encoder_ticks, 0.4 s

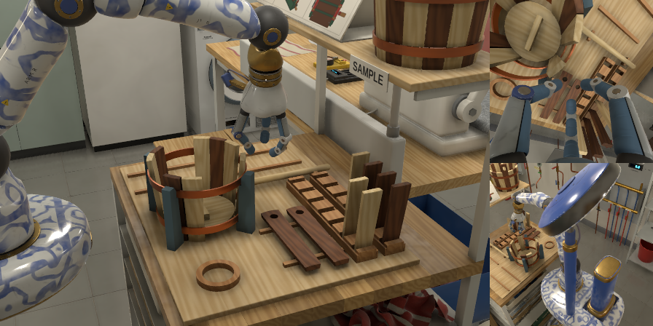R joints 27 31 23 82 1 68 -8, 577 -46 1079, 5 22 -97, 100 -1 5, 34, tips 0 -25 147, 22 12 147, -22 12 147. Torso joints 573. Base. Camera 171 -1031 1565, 31 84 -44, 93 -36 -2
2355,2405,2311,2976,2062,2817,1961,34,0,-25,147,22,12,147,-22,12,147,573,0,0,2048

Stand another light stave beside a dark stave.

2379,2463,2386,2912,1922,2733,1613,34,0,-25,147,22,13,147,-22,12,146,573,0,0,2048
